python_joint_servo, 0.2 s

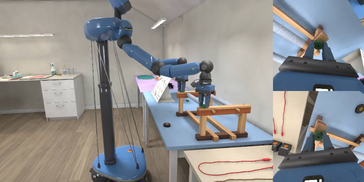R joints 44 53 48 1 -101 -77, 536 -652 1045, 1 1 -100, -55 83 0, 29. L joints -46 57 39 0 -96 77, 525 -251 1045, 0 0 -100, -51 86 0, 29. Torso joints 770. Base. Camera 92 -1612 1371, 5 97 -23, 100 -6 -3
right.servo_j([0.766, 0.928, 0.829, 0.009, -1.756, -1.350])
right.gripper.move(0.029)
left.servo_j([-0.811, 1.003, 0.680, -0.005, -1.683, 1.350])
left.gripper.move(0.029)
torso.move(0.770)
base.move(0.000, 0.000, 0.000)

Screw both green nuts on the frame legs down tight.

right.servo_j([0.765, 0.933, 0.817, 0.006, -1.759, -0.895])
right.gripper.move(0.024)
left.servo_j([-0.812, 1.005, 0.676, -0.009, -1.685, 0.888])
left.gripper.move(0.024)
